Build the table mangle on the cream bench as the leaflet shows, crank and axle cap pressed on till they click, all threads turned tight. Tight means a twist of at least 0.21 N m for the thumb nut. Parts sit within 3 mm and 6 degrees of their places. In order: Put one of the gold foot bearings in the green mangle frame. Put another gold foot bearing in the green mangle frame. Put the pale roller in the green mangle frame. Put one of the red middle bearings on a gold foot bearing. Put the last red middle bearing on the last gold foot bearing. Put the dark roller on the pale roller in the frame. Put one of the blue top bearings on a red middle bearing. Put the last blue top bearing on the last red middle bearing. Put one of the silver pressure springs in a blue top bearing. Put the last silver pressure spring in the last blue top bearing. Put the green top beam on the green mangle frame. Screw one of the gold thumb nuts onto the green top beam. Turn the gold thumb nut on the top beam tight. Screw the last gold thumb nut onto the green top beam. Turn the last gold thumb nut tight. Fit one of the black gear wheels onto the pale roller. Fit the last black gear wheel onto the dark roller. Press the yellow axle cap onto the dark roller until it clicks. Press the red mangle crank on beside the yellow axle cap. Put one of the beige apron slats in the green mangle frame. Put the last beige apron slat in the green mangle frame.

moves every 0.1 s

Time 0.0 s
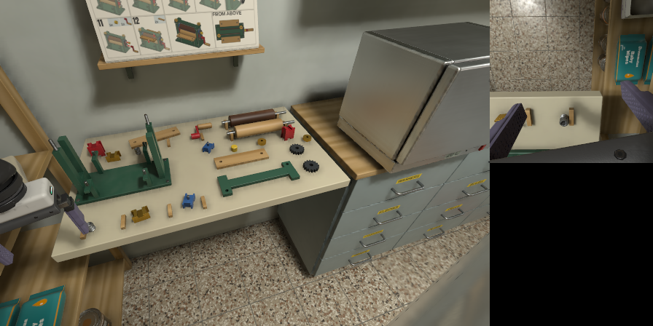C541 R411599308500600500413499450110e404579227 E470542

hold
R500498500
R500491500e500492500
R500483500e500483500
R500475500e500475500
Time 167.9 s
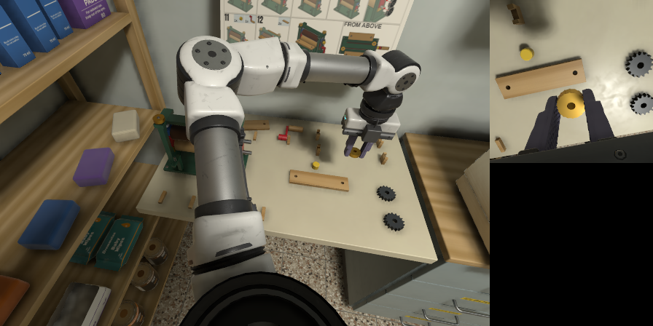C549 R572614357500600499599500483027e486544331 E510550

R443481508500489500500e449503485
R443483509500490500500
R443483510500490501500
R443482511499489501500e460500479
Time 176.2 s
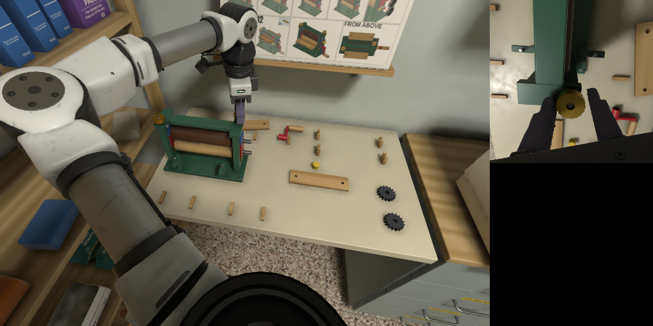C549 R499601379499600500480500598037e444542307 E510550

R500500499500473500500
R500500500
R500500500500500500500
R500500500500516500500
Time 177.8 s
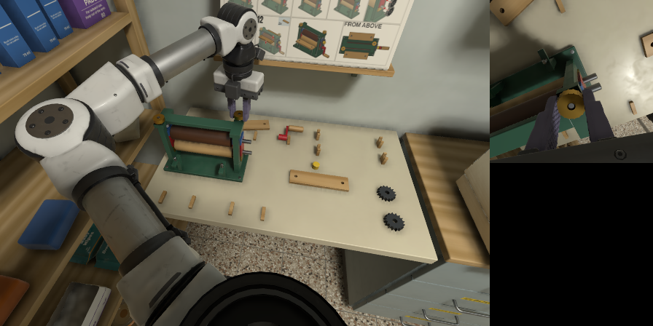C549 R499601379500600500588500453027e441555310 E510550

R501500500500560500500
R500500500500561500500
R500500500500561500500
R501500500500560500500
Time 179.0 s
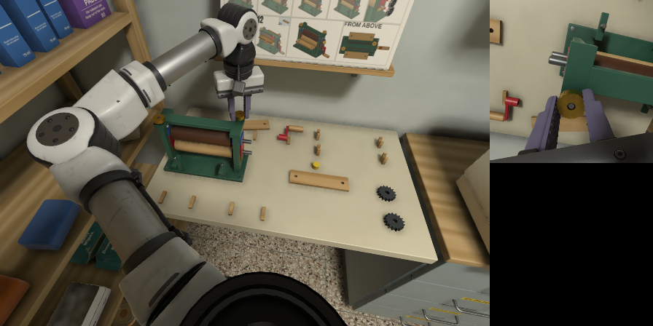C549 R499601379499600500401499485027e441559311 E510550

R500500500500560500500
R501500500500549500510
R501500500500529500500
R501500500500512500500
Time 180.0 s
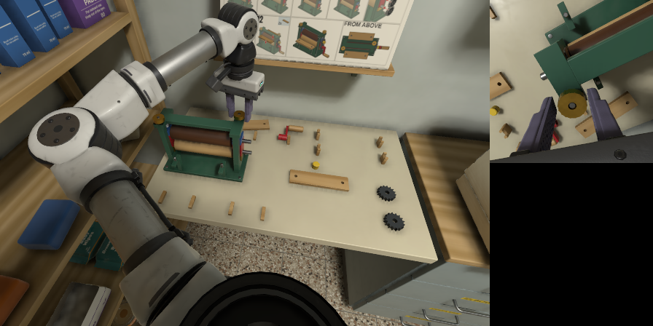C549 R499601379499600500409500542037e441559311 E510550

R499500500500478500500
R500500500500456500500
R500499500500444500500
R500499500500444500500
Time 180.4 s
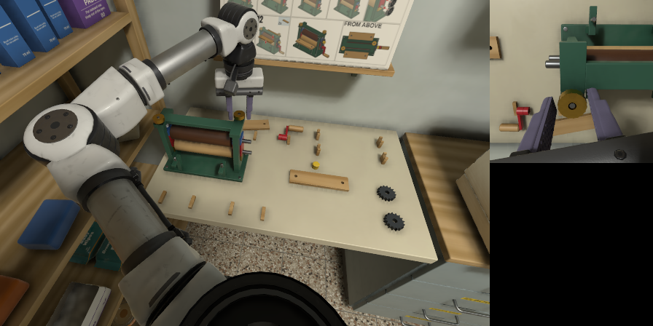C549 R499601379499600500401499486037e441558311 E510550

R500500500500444500500e500488497
R500500500500444500500
R500500500500444500500
R500500500500444500500
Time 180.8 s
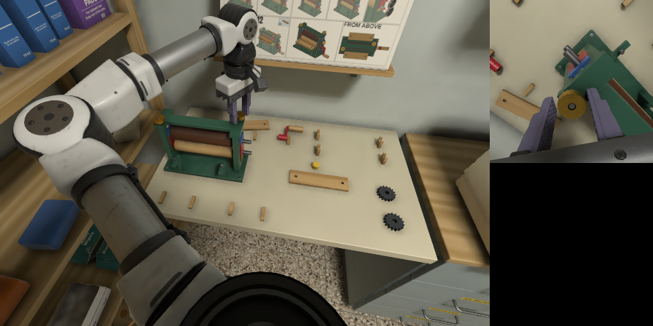C549 R499602379499600499439499421037e442553310 E510550

R500500500500444500500
R500500500501444500500
R500500500501444500500
R500500500500444500500
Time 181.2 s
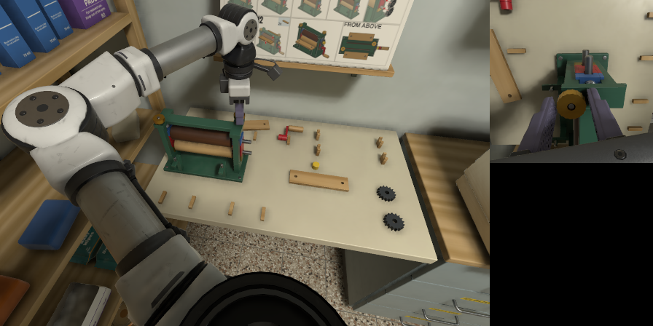C549 R499602379499600500512500401037e442549309 E510550

R500499500500443500500
R500500500500443500500
R500500500500444500500
R500500500500444499500
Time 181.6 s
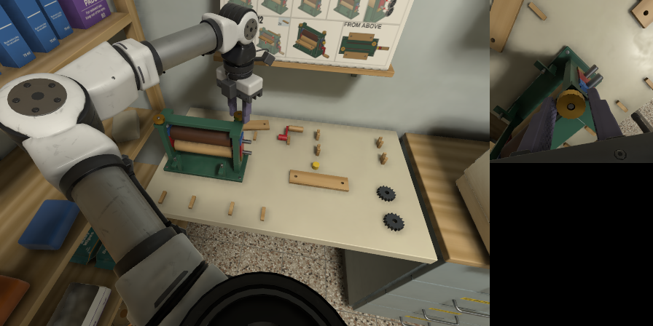C549 R499602379499600499579500438037e443545308 E510550

R500500500501444500500e500498499
R500500500501444500500
R500500500500444500500e501497499
R500499500500444500500e500502501
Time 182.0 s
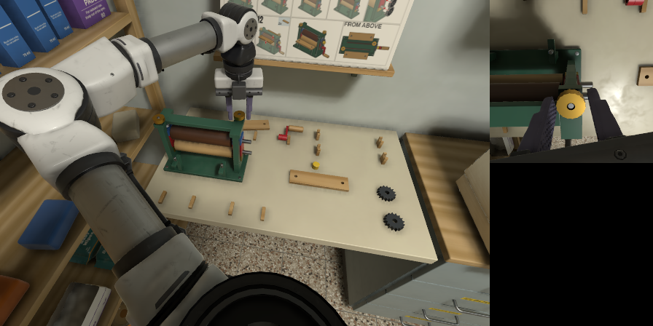C549 R499601379499600500599501512037e443543307 E510550

R500500500500444500500
R500501500500444500500e500498499
R500500500500443500500e499503500
R500500499500443500500
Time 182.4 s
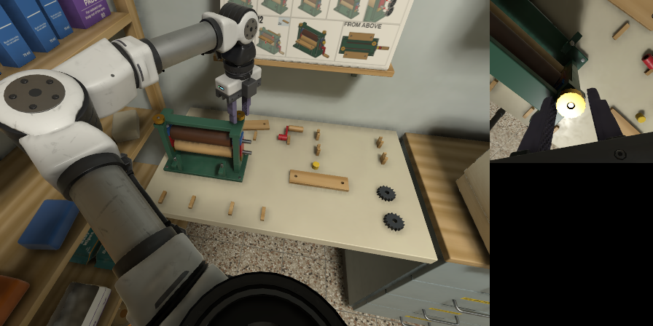C549 R499601379499600500562501578037e443543308 E510550

R500500500500444500500e500498499
R500499500500444500500e499502500
R500500500500444500500
R500501501500447500463e501498500
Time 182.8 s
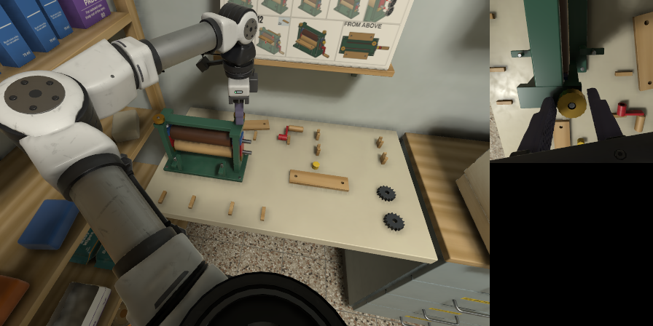C549 R499601379499600500490500599037e443544308 E510550

R500499501500463500500
R500500500500482500500
R500500500500497500500
R500500500500506500500
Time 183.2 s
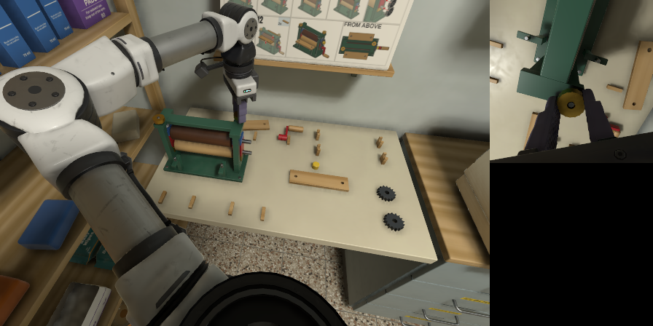C549 R499601379500600500467500594027e444542308 E510550

R500500500500526500500
R500500500500546500500
R500501500500558500500
R500501500500560500500
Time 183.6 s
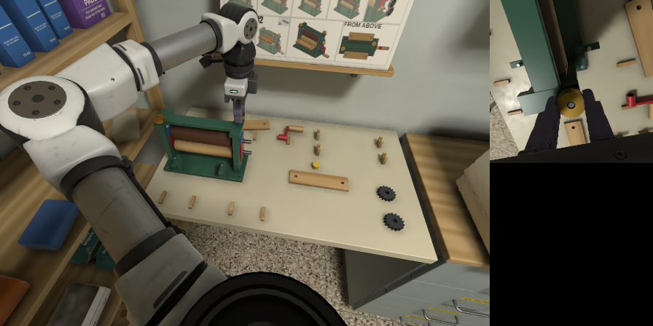C549 R499601379499600500529500596027e443546308 E510550

R500501500500560500500
R500501500500560500500
R500501500500560500500
R500501500500561500500
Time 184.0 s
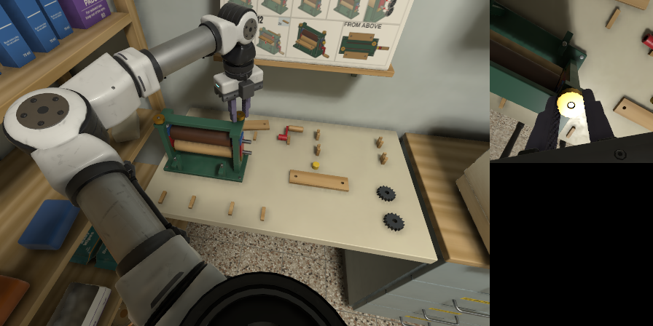C549 R499601379500600500590501544027e442550309 E510550

R500501500500561500500e499514504
R500501500500560500500
R500500500500560500500
R501500500500560500500
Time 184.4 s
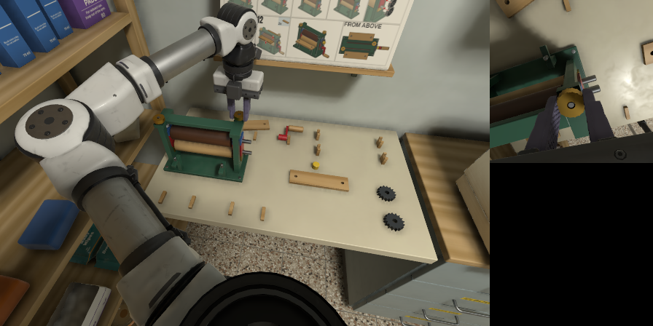C549 R499601379500600500593500462027e441555310 E510550

R501500500500561500500
R501500500500561500500
R501500500500561500500
R501500500500560500500
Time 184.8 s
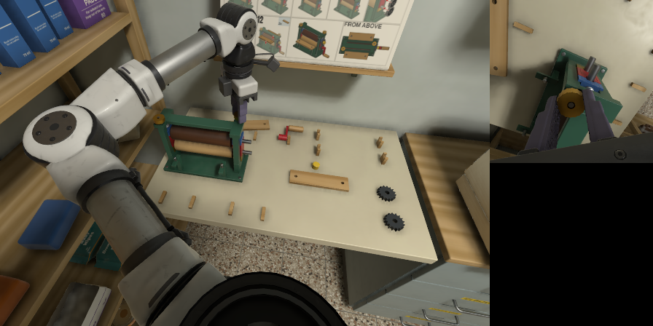C549 R499601379500600500534500406027e441558311 E510550

R501500500500560500500e501500501
R501500500500560500500e501495500
R501500500500560500500
R501500499500561500500
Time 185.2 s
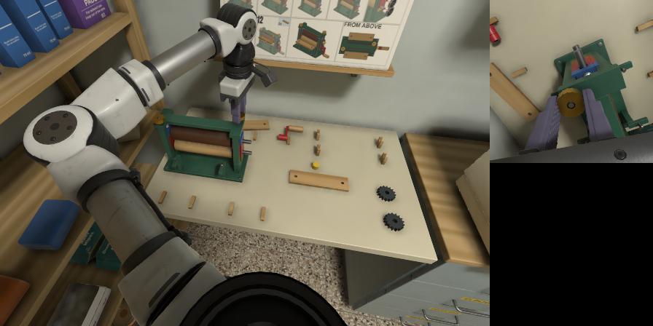C549 R499601379500600500454500411027e441558311 E510550

R501500499500561500500
R501500499500561500500e500501500
R501500499500560500500e500492498
R501500499500560500500
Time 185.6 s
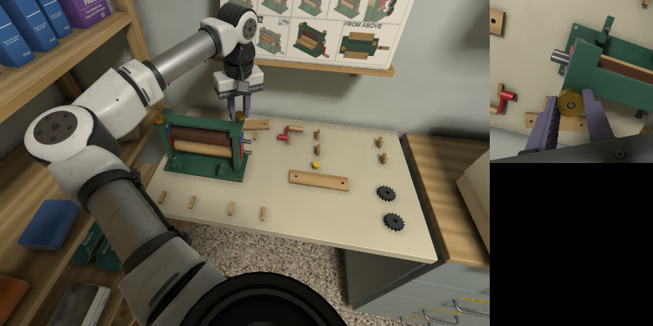C549 R499601379500600500403500475027e441558311 E510550

R501500499500560500500
R501500499500557500510
R501500499500540500500
R501500499500520500500
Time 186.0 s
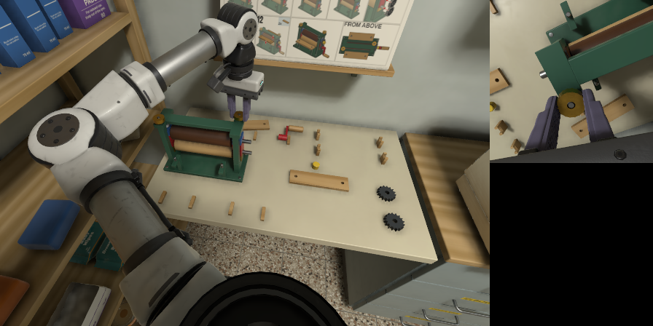C549 R499601379500600500408500540030e441559311 E510550

hold
hold
R499500500
hold
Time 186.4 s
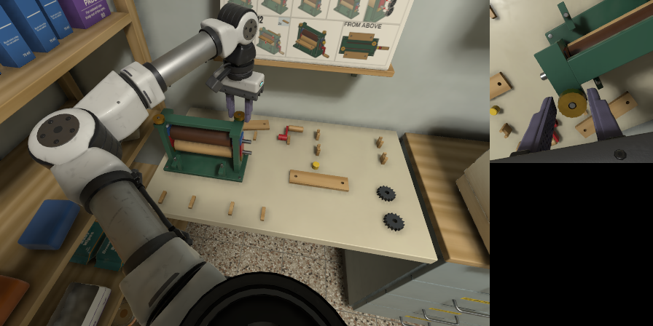C549 R499601379500600500409500542037e441560311 E510550

hold
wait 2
R500500500500478500500
R500500500500457500500
R500500500500445500500
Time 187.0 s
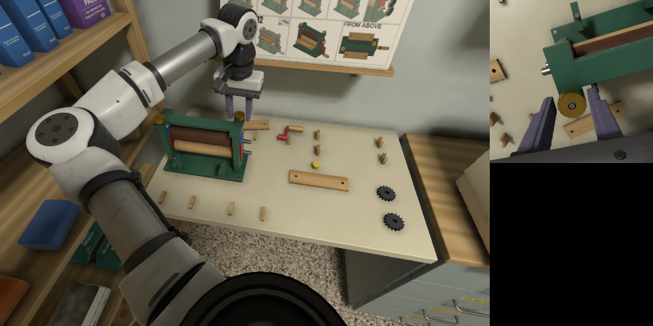C549 R499601379500600500401500515037e441559311 E510550

R500500500500444500500
R500500500500443500500
R500500500500444500500
R500500500500444500500
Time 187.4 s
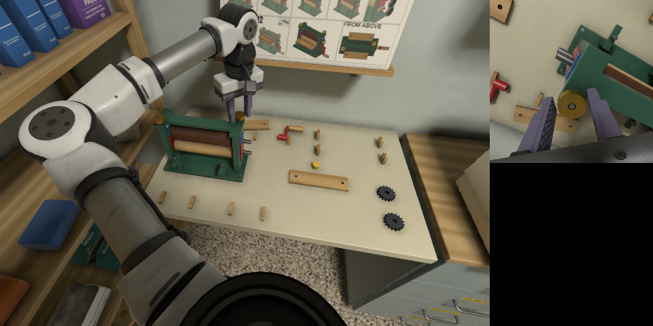C549 R499601379499600500419499441037e441555310 E510550

R500500500500444500500
R500500500500444500500
R500499500500444500500
R500499500500443500500
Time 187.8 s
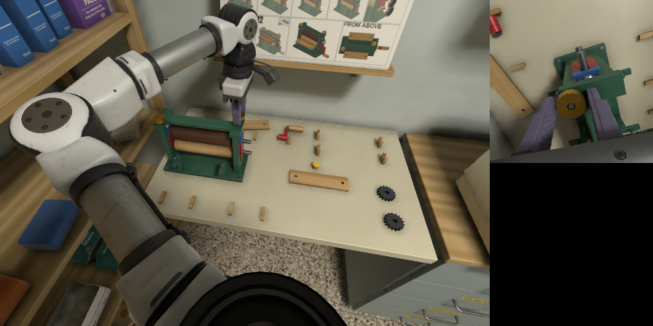C549 R499601379499600499483499401037e442552310 E510550

R500500500501443500500
R500500500501444500500
R500500500500444500500
R500499500500444500500
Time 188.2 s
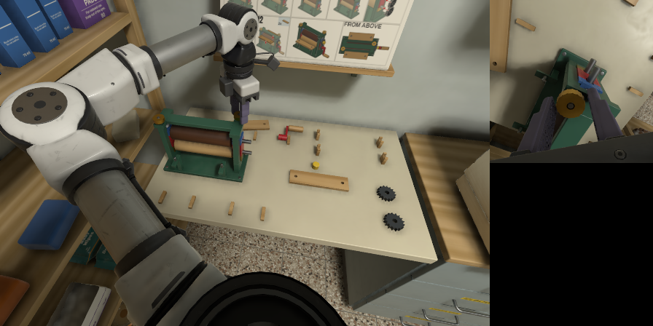C549 R499601379499600500558500418037e442547309 E510550

R500500500500444500500
R500500500501444500500
R500500500500444500500e501496499
R500500500500444499500e500500500
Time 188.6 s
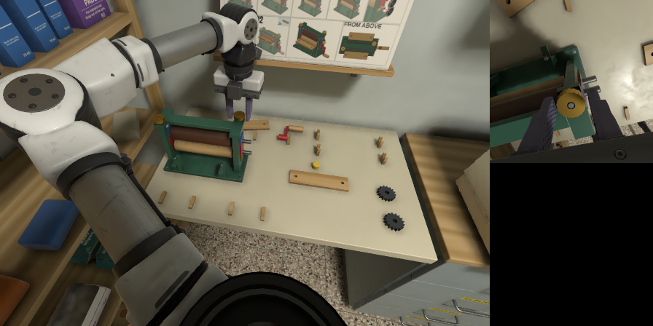C549 R499601379499600500598501482037e443543308 E510550

R500500500500444499500
R500500500500443500500e499502500
R500500500500443501500
R500501500500444500500e501498500
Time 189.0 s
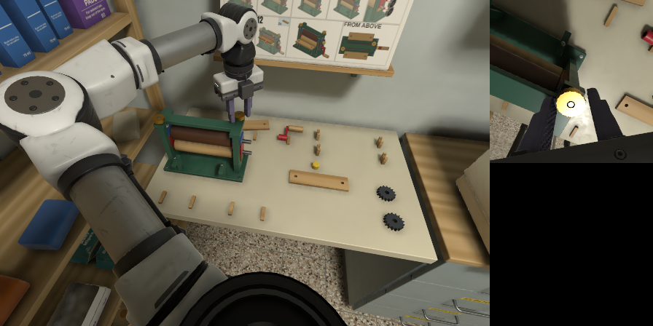C549 R499602379500600499582501557037e443544308 E510550

R500500501500444500500e499502500
R500500500500444500500e499504501
R500500500500444500500
R500499500500444500500e500498499
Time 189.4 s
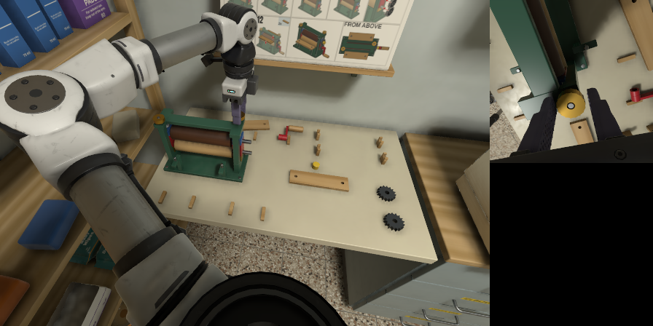C549 R499602379500600500519500598037e444543307 E510550

R500500500500447500463e499504501
R500501500500463500500
R500500500500482500500
R500499500500496500500
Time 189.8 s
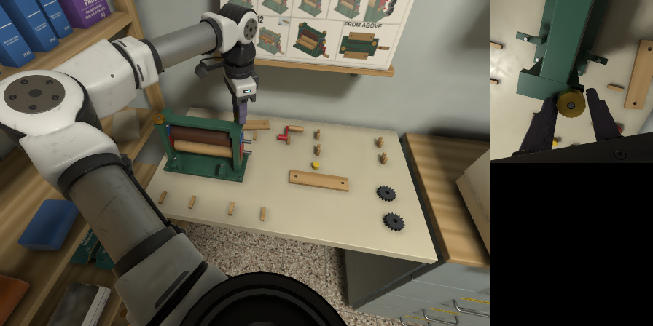C549 R499601379500600500466500594028e443543308 E510550

R500500500500506500500
R500500500500526500500
R500500500500547500500
R500500500500558500500
